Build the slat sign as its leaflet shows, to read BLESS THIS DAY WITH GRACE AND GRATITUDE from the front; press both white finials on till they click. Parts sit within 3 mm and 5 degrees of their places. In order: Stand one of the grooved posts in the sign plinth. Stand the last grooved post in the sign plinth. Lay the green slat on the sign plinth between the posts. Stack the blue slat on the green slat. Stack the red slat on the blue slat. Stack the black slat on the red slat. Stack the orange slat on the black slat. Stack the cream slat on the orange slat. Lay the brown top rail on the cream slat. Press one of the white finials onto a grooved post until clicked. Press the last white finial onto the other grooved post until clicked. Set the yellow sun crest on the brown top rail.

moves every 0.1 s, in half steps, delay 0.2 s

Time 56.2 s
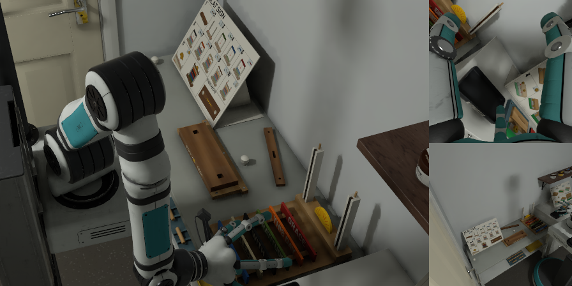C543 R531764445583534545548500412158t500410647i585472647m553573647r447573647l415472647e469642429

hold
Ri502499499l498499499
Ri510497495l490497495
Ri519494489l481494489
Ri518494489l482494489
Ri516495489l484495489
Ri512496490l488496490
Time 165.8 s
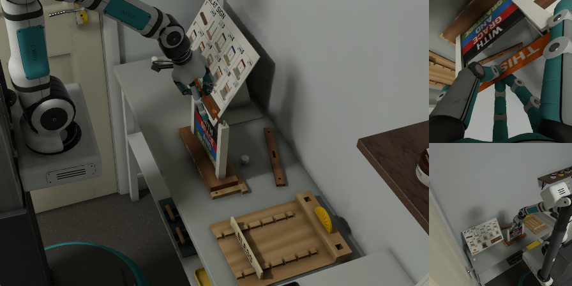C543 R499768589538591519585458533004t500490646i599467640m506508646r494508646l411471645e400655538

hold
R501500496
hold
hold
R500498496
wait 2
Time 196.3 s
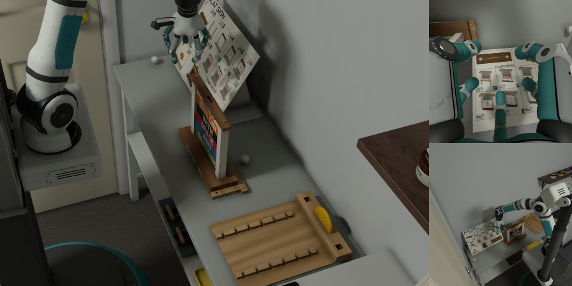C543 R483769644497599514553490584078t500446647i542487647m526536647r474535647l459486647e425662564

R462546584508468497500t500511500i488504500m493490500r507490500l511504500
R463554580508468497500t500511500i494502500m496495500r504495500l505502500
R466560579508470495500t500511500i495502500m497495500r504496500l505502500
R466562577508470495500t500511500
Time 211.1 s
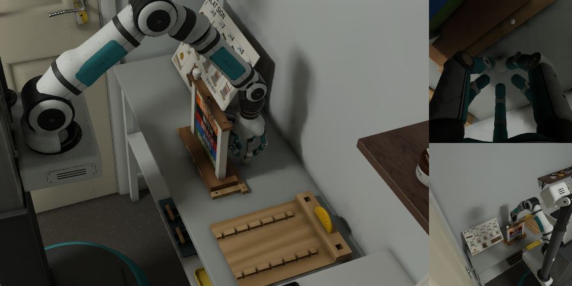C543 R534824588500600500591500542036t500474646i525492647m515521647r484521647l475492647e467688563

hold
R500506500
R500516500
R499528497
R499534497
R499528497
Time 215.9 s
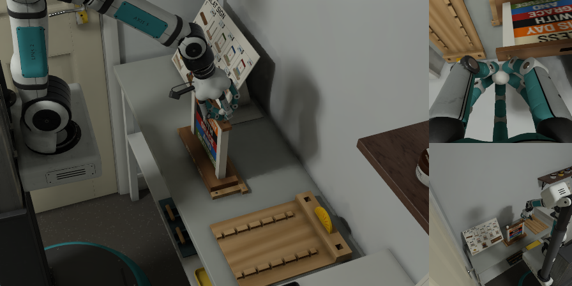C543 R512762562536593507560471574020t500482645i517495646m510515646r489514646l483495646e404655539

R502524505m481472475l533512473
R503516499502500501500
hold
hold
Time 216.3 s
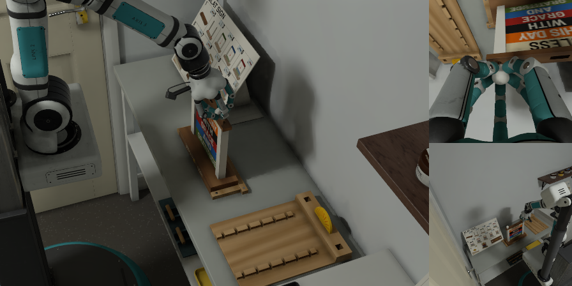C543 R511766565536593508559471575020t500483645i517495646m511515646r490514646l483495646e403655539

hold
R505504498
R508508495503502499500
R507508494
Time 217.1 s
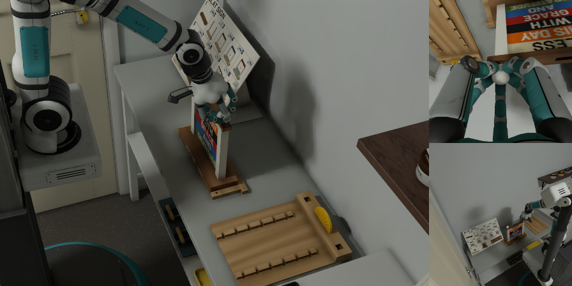C543 R512769564537593509560469574020t500483645i517495646m511515646r490514646l483495646e406655540

R504500500496500509500
R506500500495500518500
R508498501494500526500
R511500500493500529500
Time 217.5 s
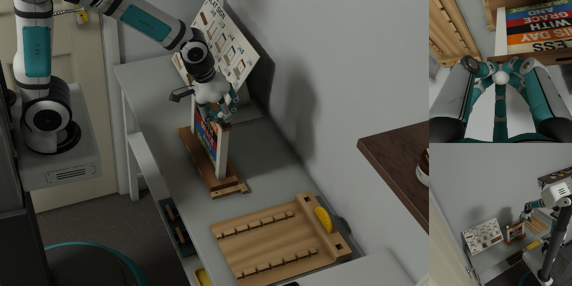C543 R513769565532594507561474574020t500483645i517495646m511515646r490514646l483495646e408655540

R511500500493500529500
R509502499493500529500
R506502500494500528500
R503500499496500516500
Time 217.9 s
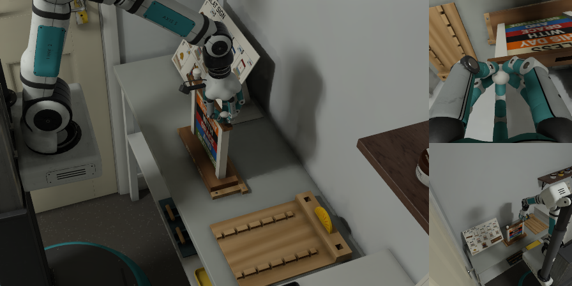C543 R514769565510599502565492575020t500483645i517495646m511515646r490514646l483495646e420657543

hold
hold
hold
R501506498
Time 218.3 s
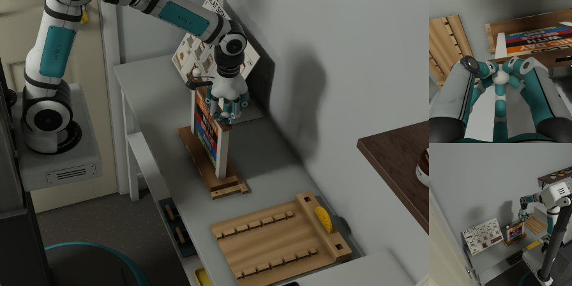C543 R515769565500600500566500575020t500483645i517495646m511515646r490514646l483495646e427659545

R501512498
R498514499
R496520499
R497524497
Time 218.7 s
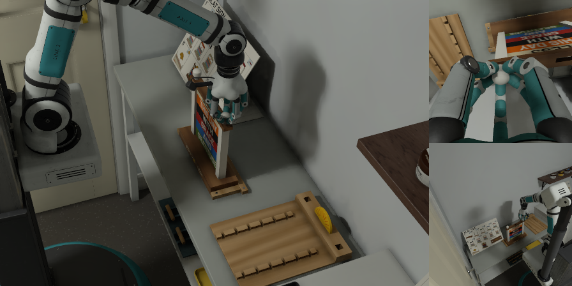C543 R515770565501600500566500575020t500483645i517495646m511515646r490514646l484495646e427659545

R497524497t500522485i467511474m480472474l534510473
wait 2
R499516497
R499506497
R499500497
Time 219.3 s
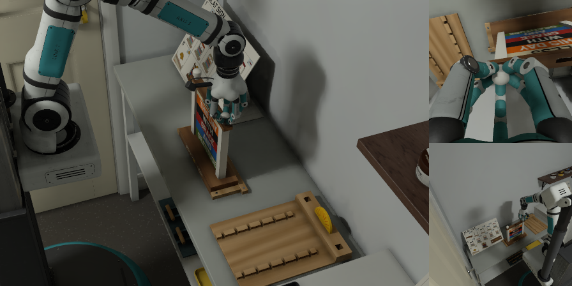C543 R515770565501600500566499575019t500483645i517495646m511515645r490514646l484495646e428659545

R499496497
R497492497
R499490497
R499490497
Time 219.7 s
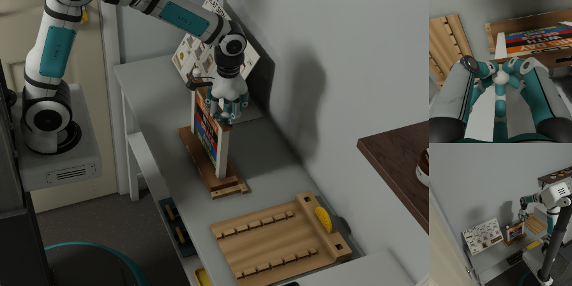C543 R515770565500600500566500575019t500483645i517495646m510515646r490514646l484495646e427659545

hold
hold
hold
R499496497
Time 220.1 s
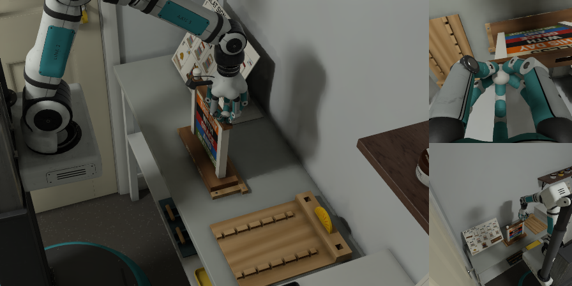C543 R515769565500600500566500575019t500483645i517495646m510515646r490514646l484495646e427658545

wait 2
R499500497
R499504497
R499504497
R497504497
hold
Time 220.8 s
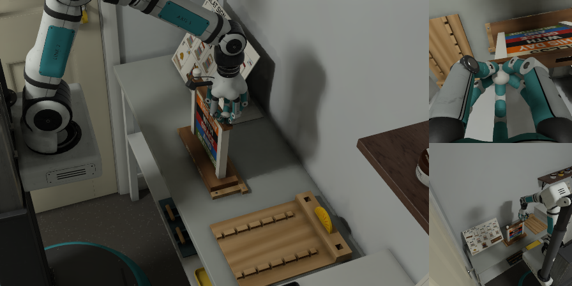C543 R515770565501600500566500575019t500483645i517495646m510515646r489514646l484495646e427659545

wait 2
Rt500519488i472508481m483476480r518477480l528509480
Rt500506498i492502496m490485491r511486491l508503496
Rt500476508i534488508m511515507r490514506l466489508
Rt500442506i570477500m531542507r467546506l425476498
Rt500434501i587472487m540556502r461555502l413472487
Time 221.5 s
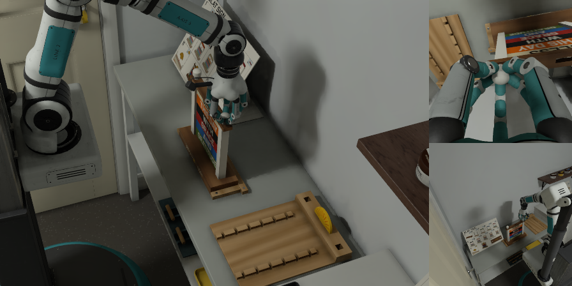C543 R515770565501600500566500575020t500482645i517494646m511515646r489514646l483494646e427659545

Rr470541498l436479481
Rt500477494m518525493r485521495
Rt500491497i513496490m508511495r491512495l487496491
Rt500495498i508498493l490497491
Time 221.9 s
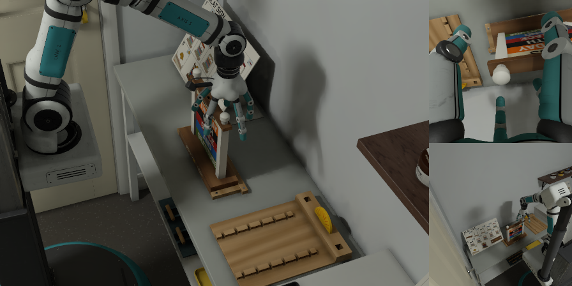C543 R515770565500600500566500575139t500419650i596468642m545561652r456561652l404469642e427659545

Ri507498494
R499496497t500505499m499500499r500501499
R499484497t500509500m497496500r503496500l497499498
R501472498t500512500m495493500r505493500
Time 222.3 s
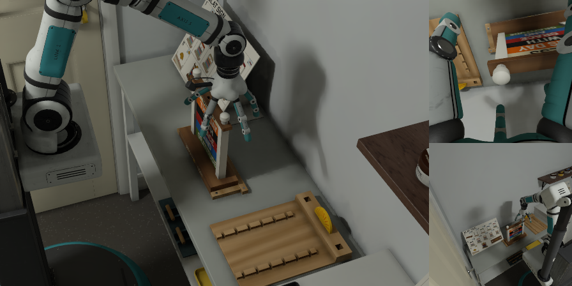C543 R515770565501600500566500575158t500410647i610464631m552572647r448572647l390464631e427659545

R506464500500502500500t500511500m494492500r506492500
R522466500500504500500m494492499r506492499
R547486501500506500500t500506499m494492499r506492499
R570510497500510500500t500504500m494492500r506492500
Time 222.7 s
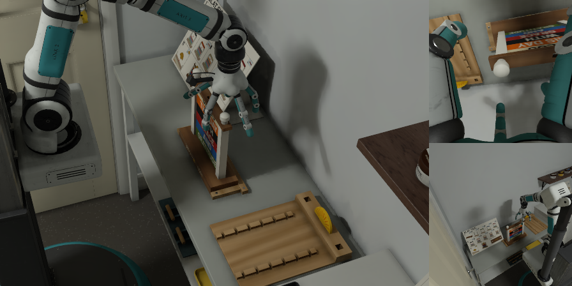C543 R516765565501600500566500575144t500422647i613463629m547565647r453565647l386463628e426658544

R585524490500514500500t500505500m494491500r506492500
R591532479500514500500t500506500m493491500r507491500
R587540469500514500500t500507500m493491500r507491500
R580546458501514498500t500507500m493491500r507491500
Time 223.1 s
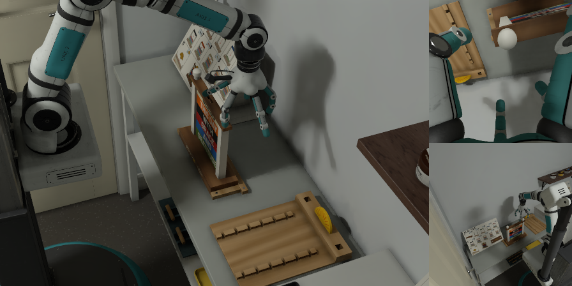C543 R530766565500600499572500570123t500429647i613463629m540556647r460556647l387463629e438663546

R573550449501514498500t500508500m493491500r506491500
R568554445501514498500t500508500m493490500r507490500
R566556444501514498500t500508500m493490500r507490500
R566556444501514498500t500508500m493490500r507490500
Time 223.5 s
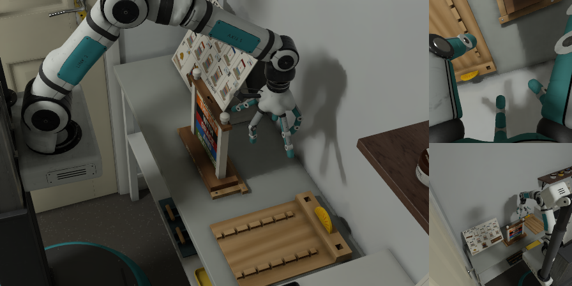C543 R548776556499600500579501562100t500437647i613463629m532545647r467545647l387463629e456673545

R566554444499514497500t500509500m493490500r507490500
R566554444499514497500t500510500m493490500r507490500
R566554446499514497500t500511500m493490500r507490500
R566554446501514498500t500511500m493490500r507490500
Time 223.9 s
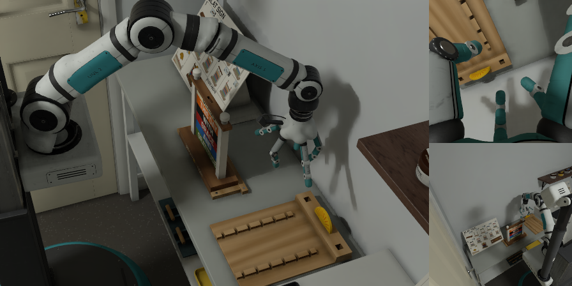C543 R564789544499600500585501553075t500447647i613463629m524534647r475534647l387463629e470686541

R567554447501514498500t500511500m493490500r507490500
R563556447499514497500t500511500m493490500r507490500
R553556456499510497500t500512500m496495500r504495500
R539552470501508498500t500512500m496495500r504495500
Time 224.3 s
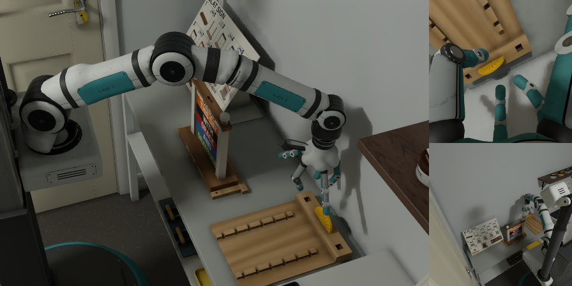C543 R579801532499600500590501543048t500461647i613463629m516523647r483523647l387463629e483706535

R519540484t500512499m498497499r503496499
R505526493t500509499m499498499r501498499
Rt500507497i499501501m495492496r505492496l501500501
R497500501t500500501i500500499m499499500r501499500l501500500
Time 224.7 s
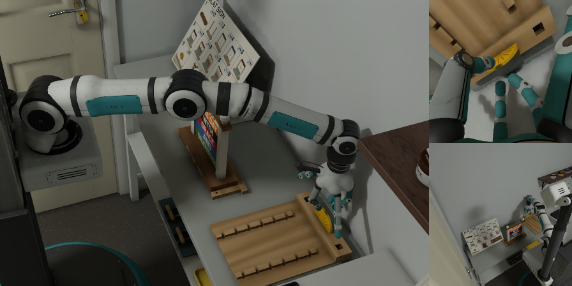C543 R588813525499600501593501538027t500475647i613463629m512516647r488516647l387463629e489727532

Rt500502501i500500499
Rt500504499i499500500m498498499r502498499
Rt500500501i501500499m501502501r499501501
Rt500501500i500500501r499501500l496499496
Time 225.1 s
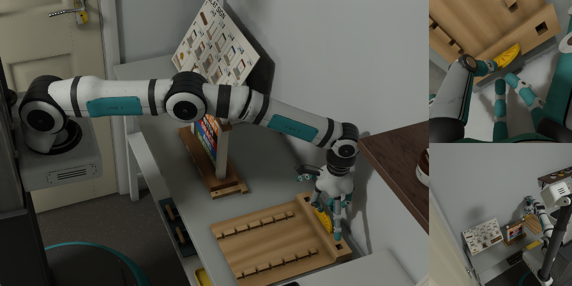C543 R588814525500600500593500538019t500480646i612464630m509513646r491513646l390464631e489728532

R496498500m502502501l496499496
R495498502i501500500
hold
hold
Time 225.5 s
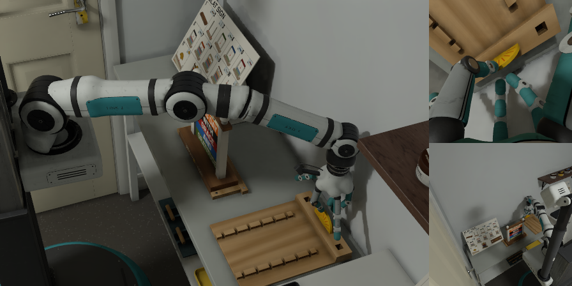C543 R588814525500600500593500538019t500482646i613463629m510514646r490514646l392465633e489727532

hold
R496504499
R497512497498502499500l496499496
R499522497
R498528499
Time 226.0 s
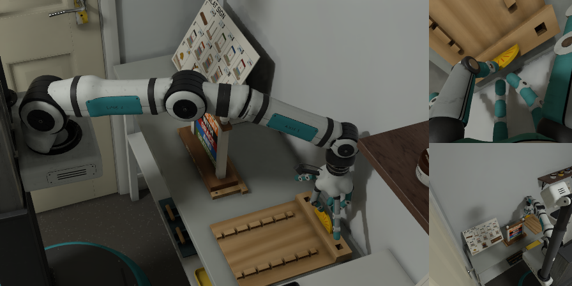C543 R588815525500600500593500538019t500482646i613464630m510514646r490514646l392465633e489727532

R498524499
R498516499l496498496
R498506499
hold
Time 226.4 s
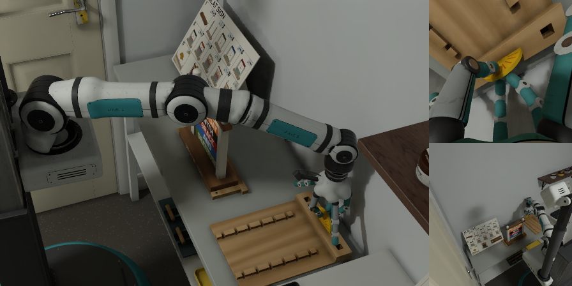C543 R588821525500600499593500537019t500482646i613464630m511514646r490514646l392465634e490731532

hold
R497498501t500503500m498498500r501498500l496499496
Rt500504500m497496500r502497500
Rt500504500
Rt500504500m497496500r503497500
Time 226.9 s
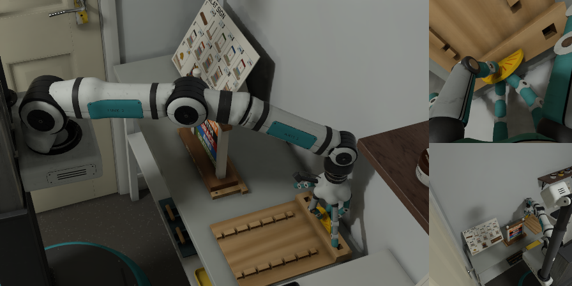C543 R588822525500600499593500537019t500483646i613464630m510514646r490514646l391464633e490731532

Rt500504500m497496500r503497500
Rt500504500m497496500r503497500
Rt500505500m497495500r503496500
R496496500t500499500m499499499r503496500
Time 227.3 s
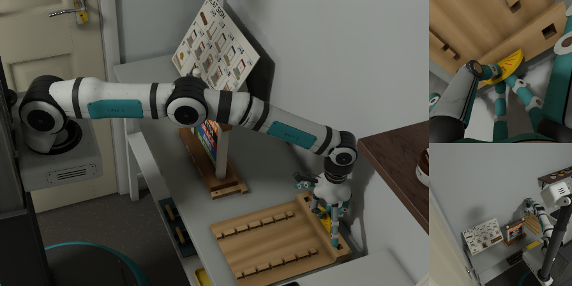C543 R588822525500600499593500537009t500488646i613464630m507510647r492511647l391464633e490731532

R496484499t500501499m498498498r501498499
R498470499t500508495i499500501m495493495r504495496l497499498
R492450503501500498500t500515492i496501503m491489493r507491493l501500500
R483438511503500499500t500518489i493502506m489486490r509488490l504501503
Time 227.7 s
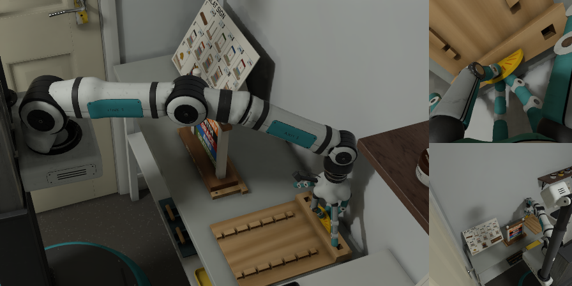C543 R588820525500600499593500537007t500488647i613464630m507509648r493509648l391465633e490730532

R471440525504500495500i493502506l506502505
R456452537505500493500t500516490i494502505l506502505
R445452543505500493500i494502505r509489491l506502505
R438446551507500494500i494502504l506502504
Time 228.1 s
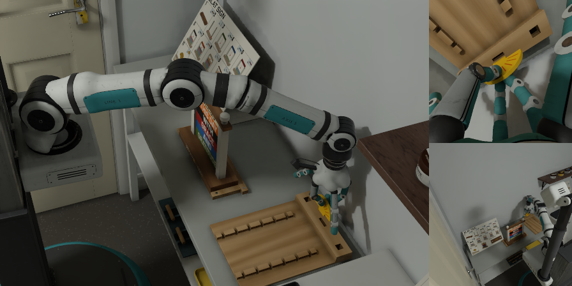C543 R585809527502600501593497537004t500490646i607465634m506508647r493508646l393465634e486715533

R431442557509500493500i495501504l506502504
R429440558510500491500
R428440560508500490500i496501502l506502503
R428440560508500490500i498501501m490486489l505502503
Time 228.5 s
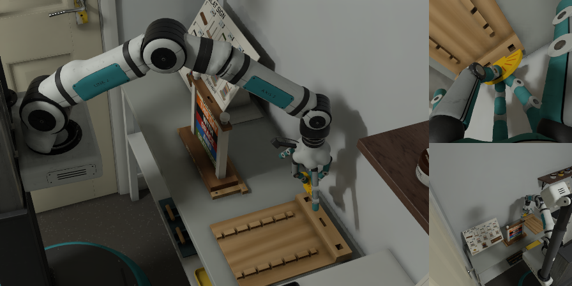C543 R572798539508599506593490537004t500490646i600468640m506508647r493508646l401468640e474692537

R429440558509500493500
R429438558509500493500i497501502l505502502
R429440558510500491500
R429440558510500491500
